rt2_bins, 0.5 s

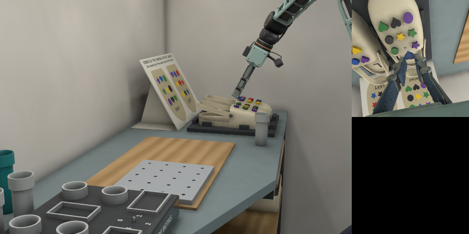R 478 -352 149, 46 -1 -89, 1 100 0, 21. Base. Camera 258 1241 401, 27 -94 -21, -96 -28 0

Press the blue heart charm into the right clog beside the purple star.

0 128 122 117 128 128 128 238 128 128 128
